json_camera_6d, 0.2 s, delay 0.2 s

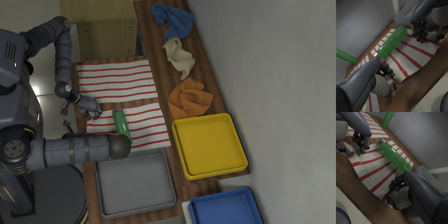R -334 171 1693, -7 52 85, 88 -37 30, 23, tips 15 32 123, 21 69 126, 4 69 125, -13 70 122, -28 72 109. L -378 24 1782, -6 53 84, -100 -5 -3, 14, tips 16 -37 121, 21 -65 124, 4 -68 125, -13 -66 122, -27 -68 109. Base. Camera 2424, 12 -53 -84
{"right": {"position": [-0.334, 0.171, 1.693], "rotation": [-0.471, -0.771, 0.428, 0.879, -0.371, 0.299], "gripper": 0.023, "thumb": [0.015, 0.032, 0.123], "index": [0.021, 0.069, 0.126], "middle": [0.004, 0.069, 0.125], "ring": [-0.013, 0.070, 0.122], "little": [-0.028, 0.072, 0.109]}, "left": {"position": [-0.378, 0.024, 1.782], "rotation": [-0.028, 0.844, -0.535, -0.998, -0.054, -0.032], "gripper": 0.014, "thumb": [0.016, -0.037, 0.121], "index": [0.021, -0.065, 0.124], "middle": [0.004, -0.068, 0.125], "ring": [-0.013, -0.066, 0.122], "little": [-0.027, -0.068, 0.109]}, "base": [0.000, 0.000, 0.000]}

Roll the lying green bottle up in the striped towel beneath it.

{"right": {"position": [-0.337, 0.174, 1.695], "rotation": [-0.472, -0.771, 0.429, 0.879, -0.369, 0.304], "gripper": 0.015, "thumb": [0.015, 0.036, 0.122], "index": [0.021, 0.064, 0.125], "middle": [0.004, 0.068, 0.125], "ring": [-0.013, 0.064, 0.122], "little": [-0.027, 0.065, 0.109]}, "left": {"position": [-0.383, 0.027, 1.788], "rotation": [-0.028, 0.845, -0.534, -0.997, -0.061, -0.044], "gripper": 0.035, "thumb": [0.014, -0.018, 0.126], "index": [0.021, -0.069, 0.126], "middle": [0.004, -0.068, 0.125], "ring": [-0.013, -0.068, 0.122], "little": [-0.027, -0.070, 0.109]}, "base": [0.000, 0.000, 0.000]}
